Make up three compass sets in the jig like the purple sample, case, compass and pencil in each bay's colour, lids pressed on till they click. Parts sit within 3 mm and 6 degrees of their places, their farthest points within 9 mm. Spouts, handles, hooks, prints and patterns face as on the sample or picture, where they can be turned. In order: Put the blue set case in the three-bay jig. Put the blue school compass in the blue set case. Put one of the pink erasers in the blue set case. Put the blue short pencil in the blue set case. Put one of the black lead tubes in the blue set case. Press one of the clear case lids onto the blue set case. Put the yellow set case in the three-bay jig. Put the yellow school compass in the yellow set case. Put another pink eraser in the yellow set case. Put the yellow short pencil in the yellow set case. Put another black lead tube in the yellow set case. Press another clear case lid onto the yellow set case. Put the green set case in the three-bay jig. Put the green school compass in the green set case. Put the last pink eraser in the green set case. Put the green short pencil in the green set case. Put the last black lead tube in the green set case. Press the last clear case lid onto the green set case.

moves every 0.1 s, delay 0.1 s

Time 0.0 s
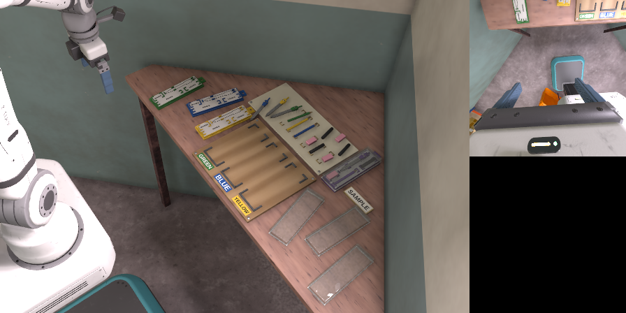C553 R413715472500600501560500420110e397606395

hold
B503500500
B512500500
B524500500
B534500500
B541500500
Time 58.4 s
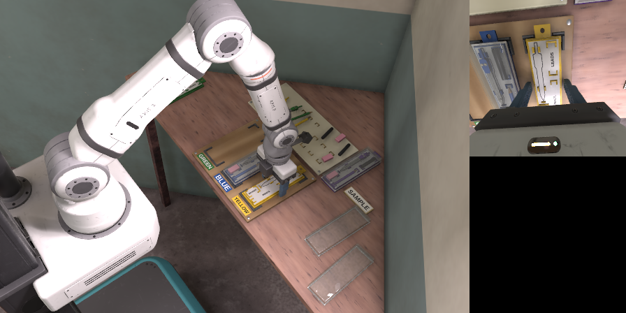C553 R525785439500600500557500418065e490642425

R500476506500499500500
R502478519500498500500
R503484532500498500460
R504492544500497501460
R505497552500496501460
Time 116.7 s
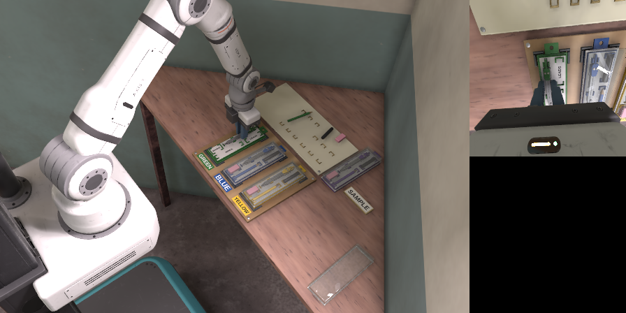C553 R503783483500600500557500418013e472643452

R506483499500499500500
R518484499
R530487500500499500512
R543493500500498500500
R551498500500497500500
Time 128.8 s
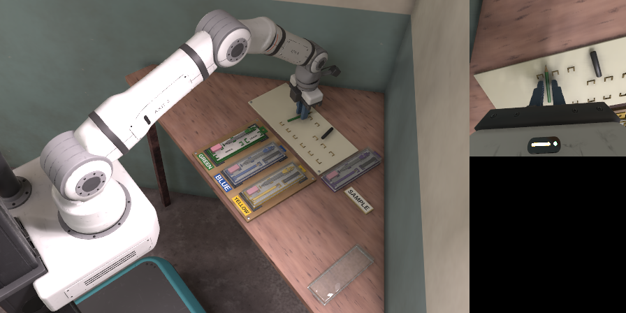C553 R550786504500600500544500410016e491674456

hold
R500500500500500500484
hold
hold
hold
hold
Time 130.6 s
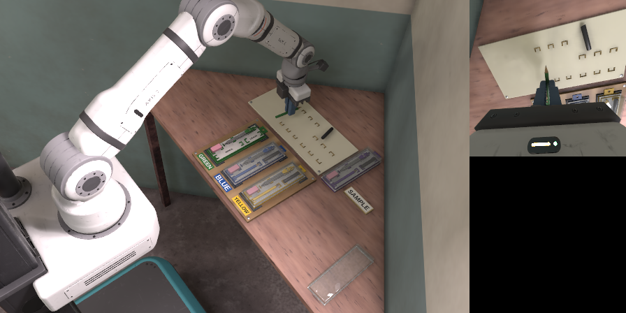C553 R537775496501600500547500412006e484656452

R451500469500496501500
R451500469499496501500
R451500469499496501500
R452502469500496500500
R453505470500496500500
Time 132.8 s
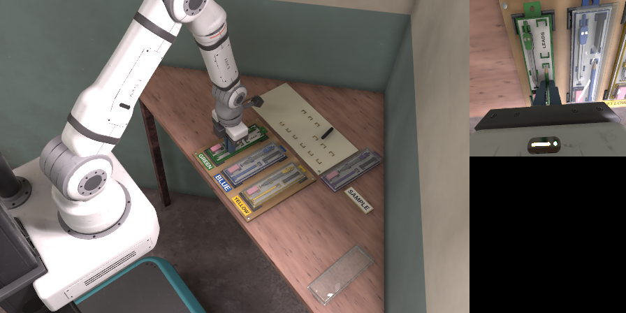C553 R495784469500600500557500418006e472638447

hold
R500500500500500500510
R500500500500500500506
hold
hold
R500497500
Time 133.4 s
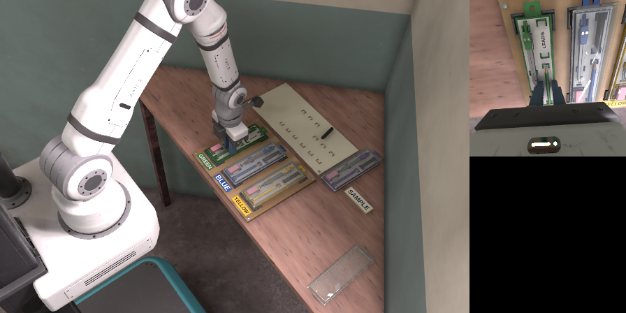C553 R495784469500600500557500418015e472638447

R500493500
R501487500
R503483500
R511482503500499500500
R524485506500497500500
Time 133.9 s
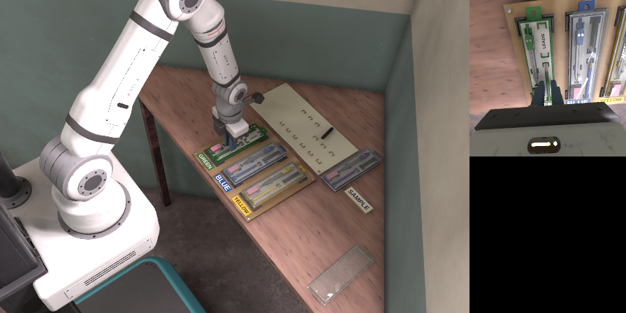C553 R495779469500600500557500418012e470635445

R537490509500496500507
R547496511500496501500
R553500513500496500500
R555501513500495500500
R555500513500495500500
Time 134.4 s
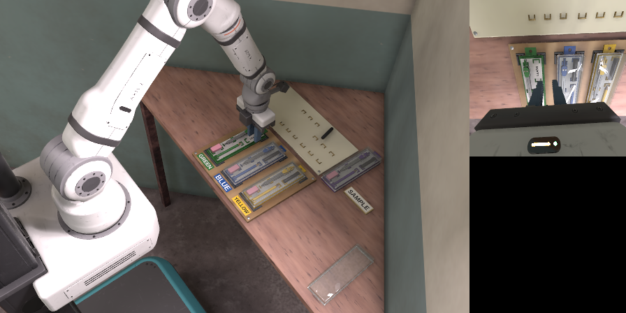C553 R515775474500600500562500422019e476638443

R554500513500495500500
R554501514500495499500
R555501513500495499500
R554502513500495499500
R553504513501495500500
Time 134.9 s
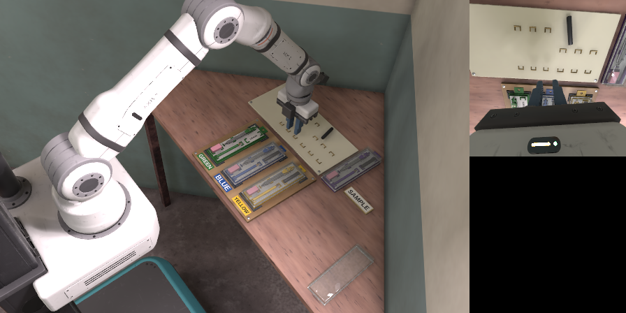C553 R543775481500600500569500428019e488652444

R548507512501495500500
R540510510500496499500
R528510506
R515508504500499499500
R507505502
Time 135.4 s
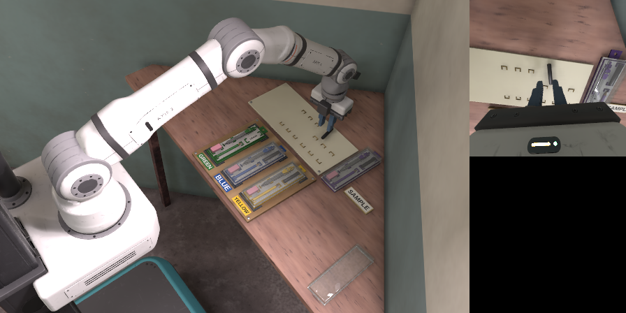C553 R566779486500600500574500433019e498672445

hold
hold
R500500500
hold
hold
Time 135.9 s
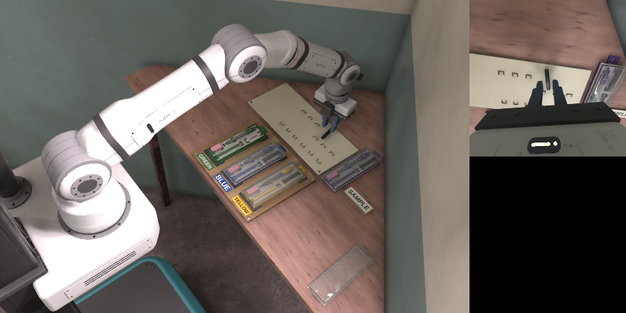C553 R568780486500600500575500433019e499674445

hold
R499504500
R499509499
R499513499
R500514500
R500511500
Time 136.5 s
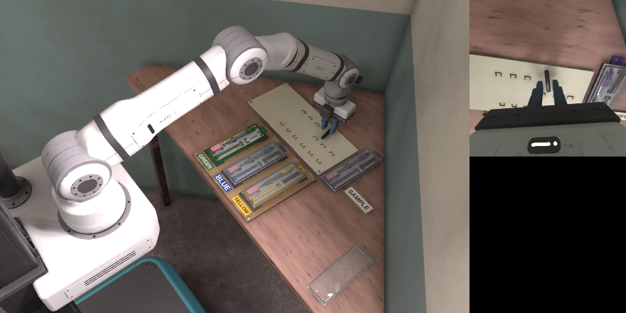C553 R568783486500600500575500433019e500676446

R500507500
hold
hold
R500500500500499500488
hold
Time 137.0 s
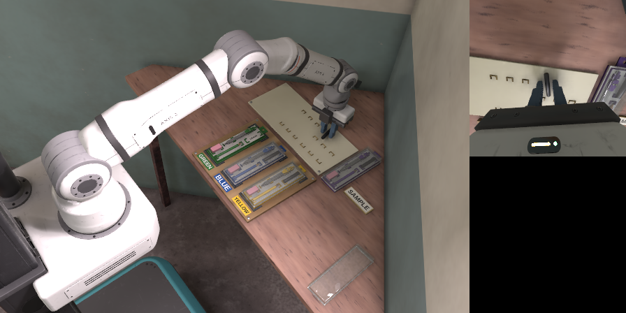C553 R568787486500600500575500433019e500679446

hold
R500499500
hold
hold
R500499500500500500497
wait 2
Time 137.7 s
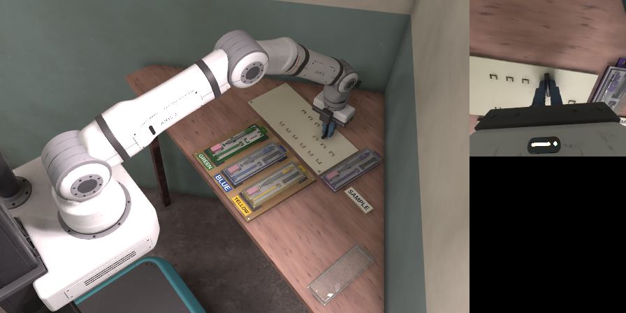C553 R568787486500600500575500434009e500679446

hold
R499494500
R499487500
R498479500
R494476499500501500500
R485477498500502500500
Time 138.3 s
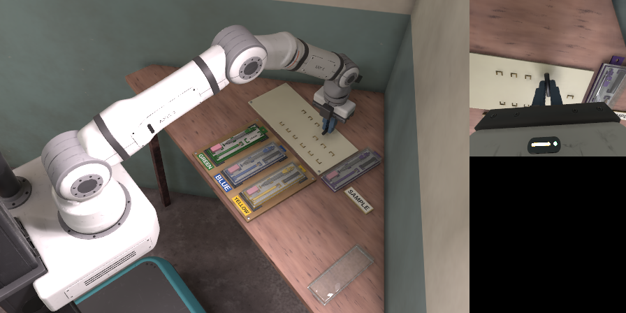C553 R567781486500600500575500434009e499675446

R474482497500503500500
R462490496500505500500
R454496495500506500500
R449499495500506501500
R448499495500506500500
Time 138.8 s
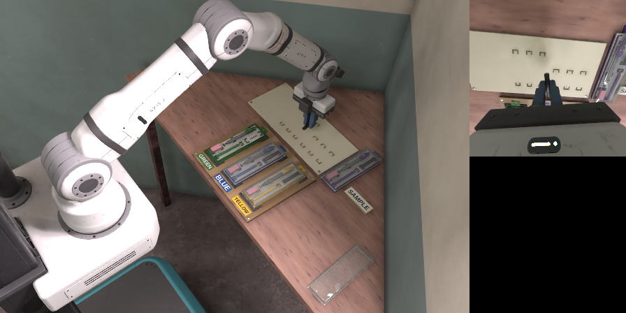C553 R550775484500600500570500428009e491658445

R449500495500507500500
R449500495500506500500
R450502495500506501500
R453504495500506501500
R461508496500505501500
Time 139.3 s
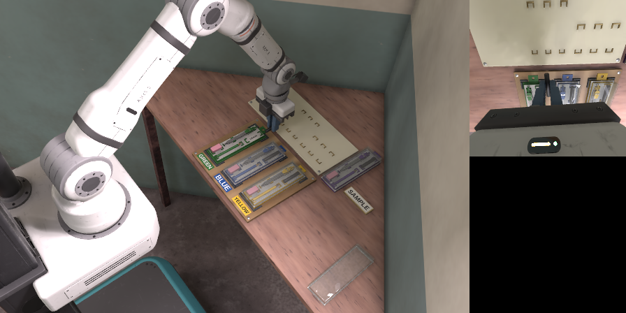C553 R523776482500600500561500421009e480644446

R471510496500503500500
R482509498500502500500
R490507499
hold
hold
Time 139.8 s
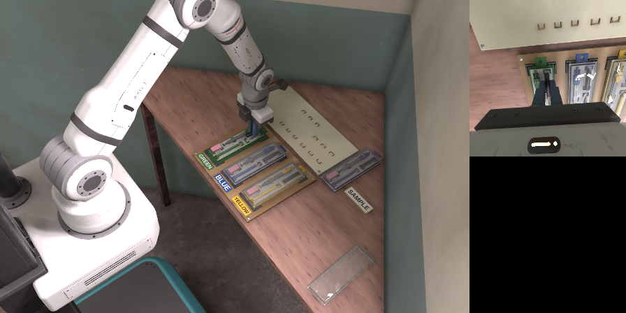C553 R512780481500600501557500418009e475642448

hold
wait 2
R500503499
R500506499
R500507499
R500506500
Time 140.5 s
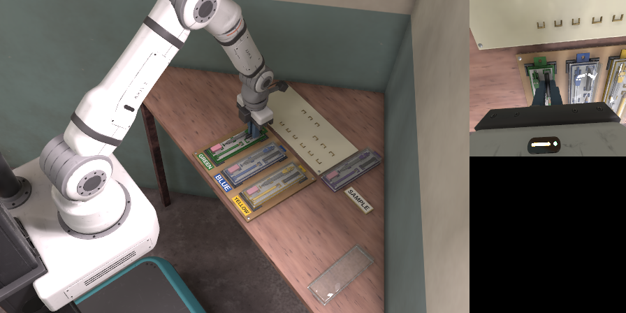C553 R512781481500600500557500418009e476643449

R500505500
R500504500
hold
hold
hold
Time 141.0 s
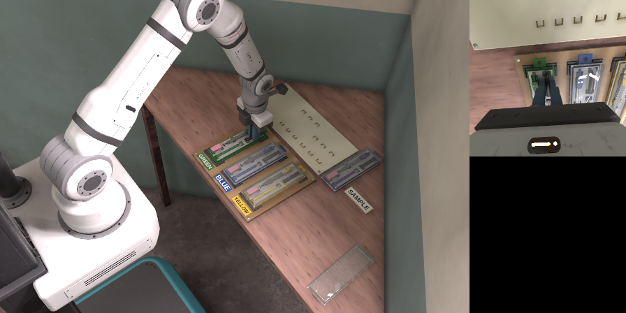C553 R512784481500600500557500418009e477645449

R500499500500500500505
hold
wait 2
R499498500
R499494500
R500488499
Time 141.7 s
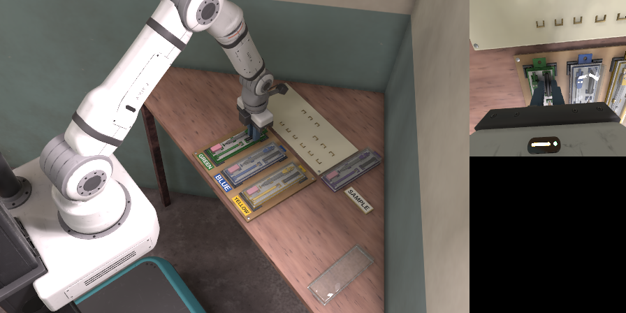C553 R512783481500600500557500418014e477644449

R502483496
R505482488
R509485477
R514491466500499500540
R517496456499499500540
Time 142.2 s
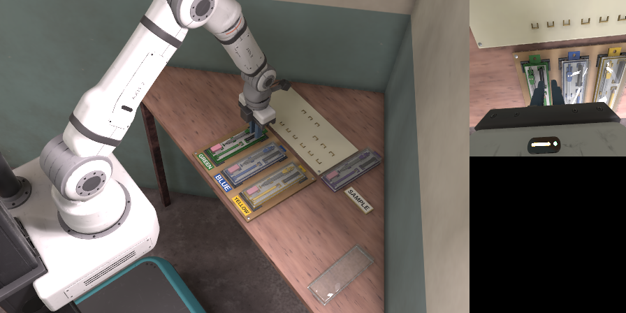C553 R514776476500600501557500418014e475639444

R520499451499499500540
R520500449500499500540
R520500448500499500540
R520499448500499500540
R521499449500499500540
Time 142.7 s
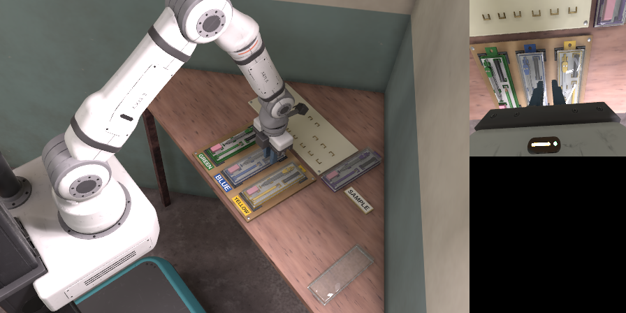C553 R524775451500600500559500419021e482636429

R521500449500499500537
R520500449499499500500
R520500449499499500500
R520500450
R520500449500499500500
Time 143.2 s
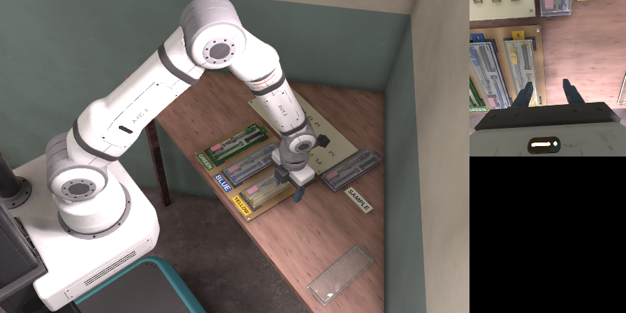C553 R535775424500600500561500420066e489636413

R520500449
R521500449499499499500
R521500449499499500500
R520500449500499500500
R520501450500499500500
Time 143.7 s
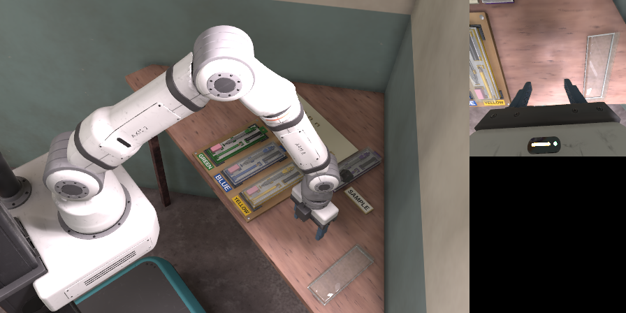C553 R546775397500600500562500422067e494639397

R520504451
R519506456499499500500
R515509463
R510509474500499499500
R506508485
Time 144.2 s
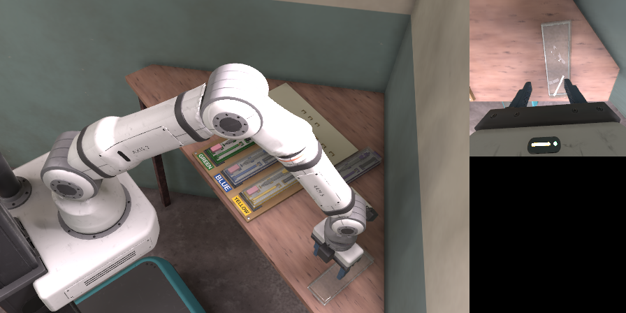C553 R555777373499600500563501423067e498646383

R503505493
hold
hold
hold
hold
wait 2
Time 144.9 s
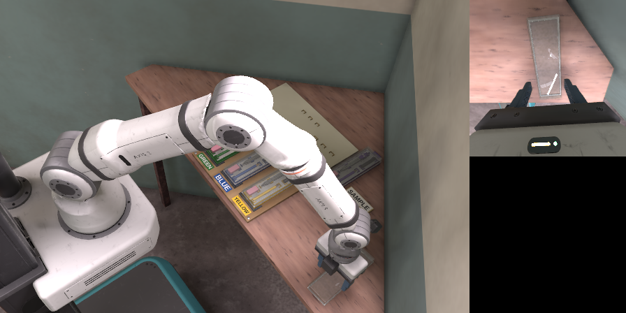C553 R557780369500600500564500423067e499649380

hold
R504500503
R509501507
R514505511
R515510513
R511514510
R505516505
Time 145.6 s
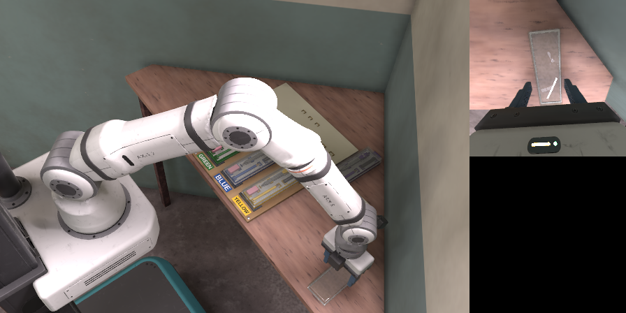C553 R562782373500600500564500423067e502652383

R502513501
R500508500
R500503500
hold
R500500500500500500482
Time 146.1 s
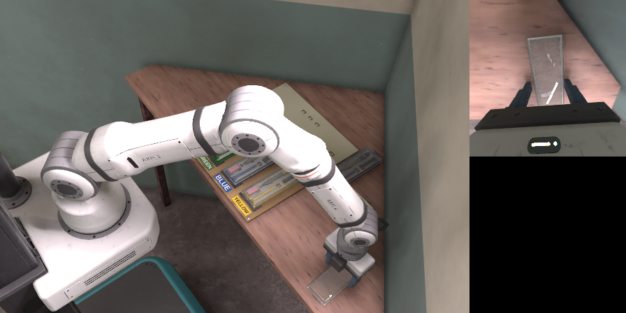C553 R563787374500600500564500423067e505657383

hold
hold
hold
hold
hold
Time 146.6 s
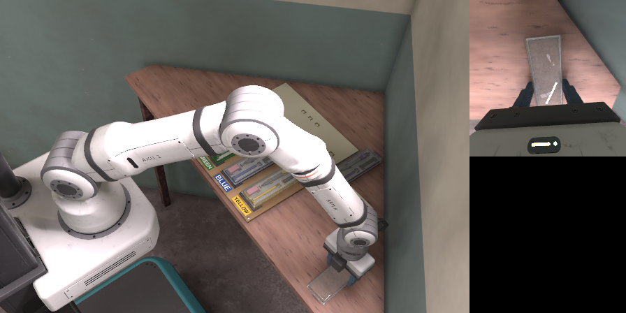C553 R563787374500600500564500423057e505657383

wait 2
R500493500
R500486500
R499479502
R496475506
R490477516
R483482526
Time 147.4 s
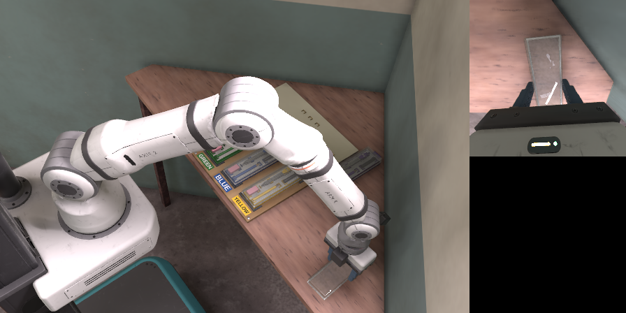C553 R563780375500600500564500423057e502651384

R477490536
R473496543500501501500
R471499546
R471500546500501500500
R471500546500501500500
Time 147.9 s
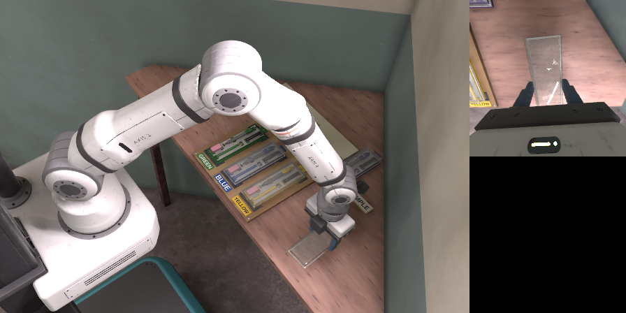C553 R551775394500600500563500422057e496642395

R470499546500502500500
R470499546
R470499546
R471500546501501501500
R471500546
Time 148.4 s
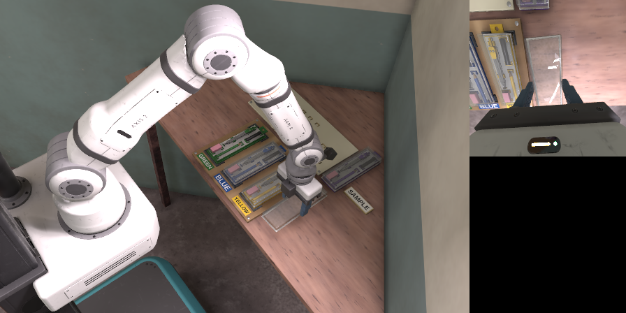C553 R535775418500600499561499421057e489636410

R471500546500501500500
R471499547500501500500
R471499547
R471500546501501500500
R471500546
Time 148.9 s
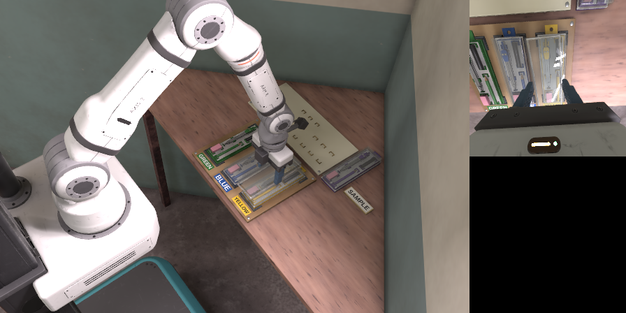C553 R520775443500600499560500420057e482634426

R471500546500501500500
R471501545
R473503543500501501500
R477505537
R482506529501501500500
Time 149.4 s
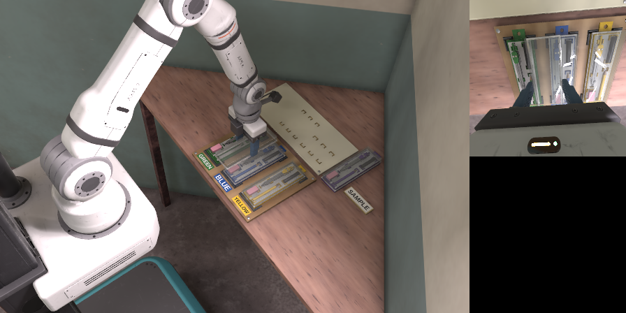C553 R505776467500600499558499419057e473634441

R488506518
R494505510
hold
hold
hold
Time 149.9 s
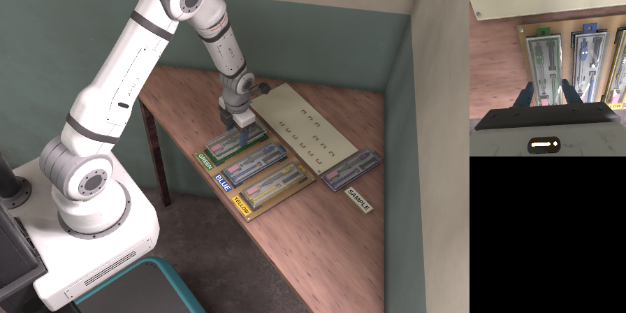C553 R499778476500600500558500418057e470636447

hold
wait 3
R499504500
R499508500
R499509500
R500507500
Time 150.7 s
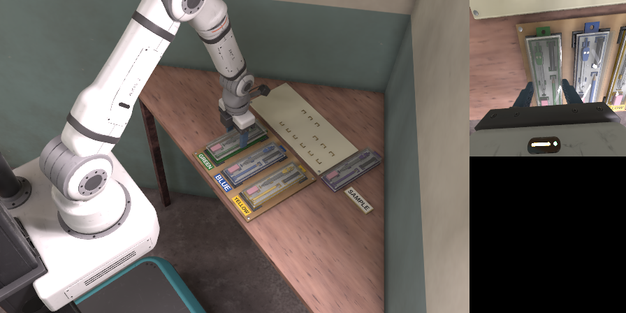C553 R499781476500600500558500418057e471638448

R500505500
R500505500
R500504500
hold
R500501499
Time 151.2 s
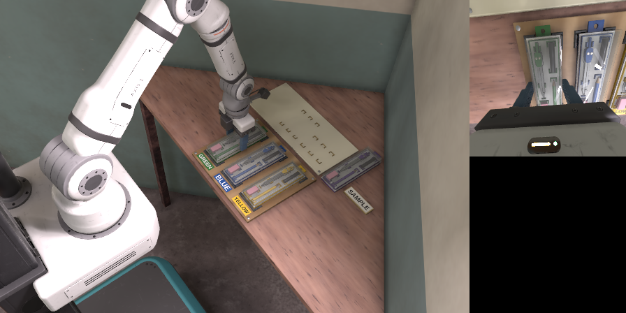C553 R499783476500600500558500418057e472640449

hold
hold
hold
R500503500
R500505500
R500507500
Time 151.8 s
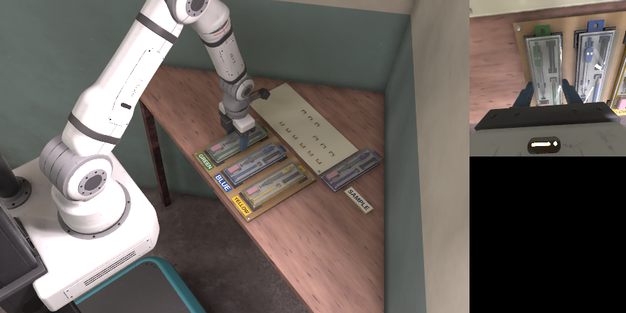C553 R499783476500600501557500418057e472640449

R500508500
R499510500
R499512500
hold
R500512500
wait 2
R500506500
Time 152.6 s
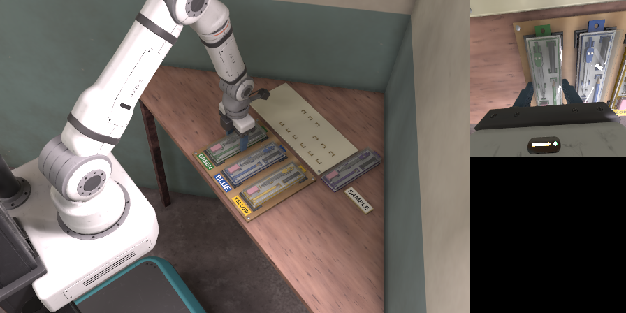C553 R499784476500600501557500418057e472640450

R500501499499500500510
R500500499499500500508
hold
hold
R500499500
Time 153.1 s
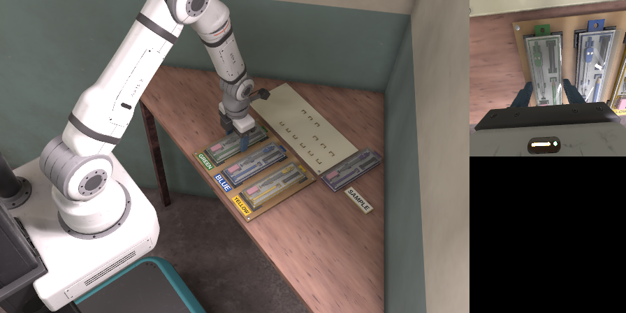C553 R499784476500600500557500418065e472640449

R499495501
R500489500
R500480500
R500472500
R499465499
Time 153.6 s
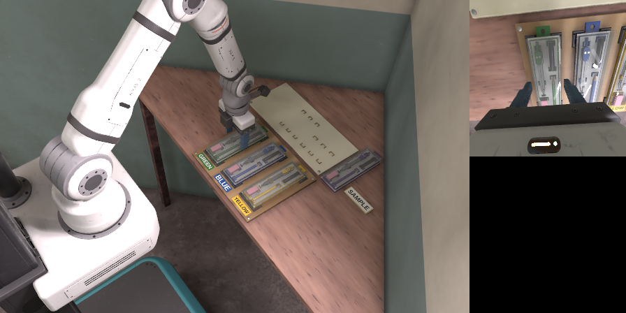C553 R499779476500600500557500418065e470637448

R496463497
R490463493
R484465489
R481470487
R482477488
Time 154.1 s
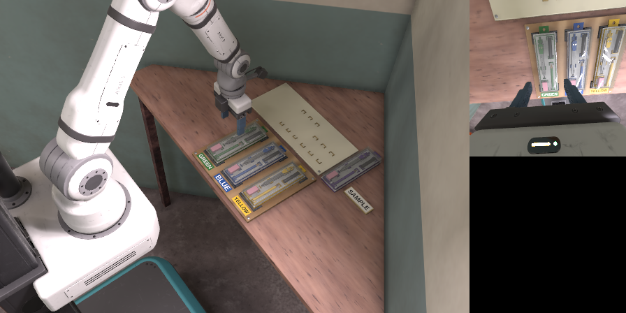C553 R496761473500600500557500418065e460624438

R488486492
R494494496
hold
hold
R500500500
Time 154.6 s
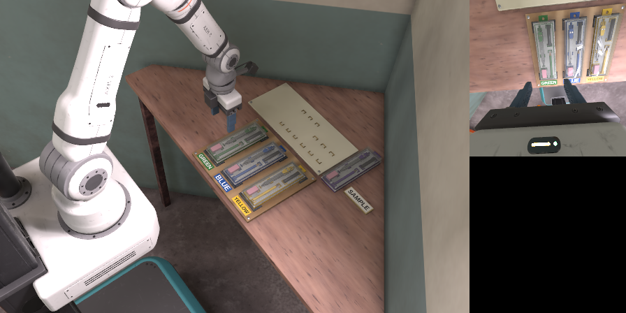C553 R490754469500600500557500418065e453618432

hold
hold
hold
hold
hold
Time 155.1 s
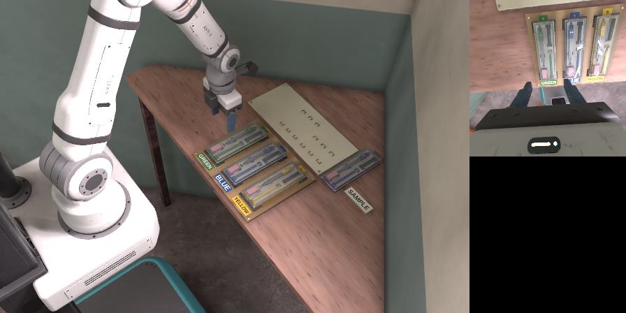C553 R490754469500600500557500418065e453618432

hold
hold
hold
hold
hold
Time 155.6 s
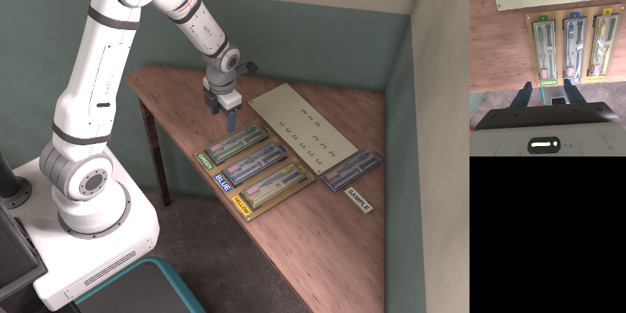C553 R490754469500600500557500418065e453618432

done
